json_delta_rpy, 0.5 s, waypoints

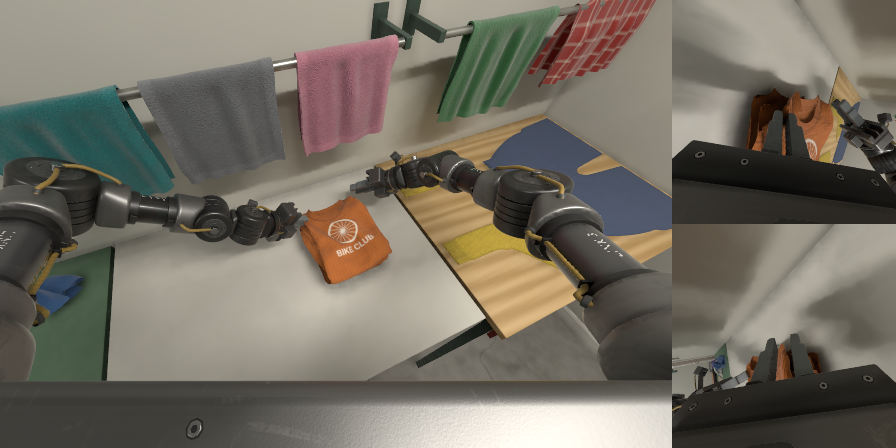R 711 -66 930, 27 76 -59, 25 -65 -72, 19. L 591 101 920, 55 -50 -66, 28 -64 72, 6. Base. Head 0 54. Camera 123 1 1556, 58 0 -81, 0 -100 0

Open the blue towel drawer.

{"right": {"position": {"x": 3.8, "y": -55.6, "z": 37.5}}, "left": {"position": {"x": 0.7, "y": 0.2, "z": 4.2}, "rotation": {"roll": 0.1, "pitch": 0.1, "yaw": 0.1}, "grip": 0.19}}
